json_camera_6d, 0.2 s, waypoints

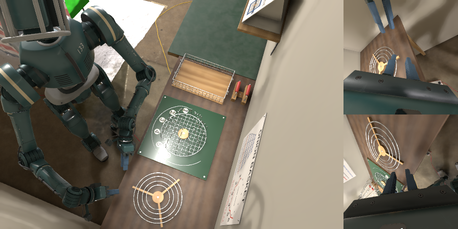R -259 348 1131, 56 16 81, -80 34 49, 25. L -223 241 1191, -9 96 25, -46 -26 85, 26. Base. Camera 1297, 3 -42 -91
{"right": {"position": [-0.259, 0.348, 1.131], "rotation": [0.197, 0.925, -0.325, -0.802, 0.342, 0.489], "gripper": 0.025}, "left": {"position": [-0.223, 0.241, 1.191], "rotation": [-0.882, 0.043, -0.470, -0.464, -0.264, 0.846], "gripper": 0.026}, "base": [0.000, 0.000, 0.000]}

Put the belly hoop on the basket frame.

{"right": {"position": [-0.246, 0.373, 1.143], "rotation": [0.193, 0.922, -0.334, -0.822, 0.338, 0.459], "gripper": 0.023}, "left": {"position": [-0.211, 0.240, 1.186], "rotation": [-0.880, 0.157, -0.448, -0.473, -0.359, 0.805], "gripper": 0.025}, "base": [0.000, 0.000, 0.000]}
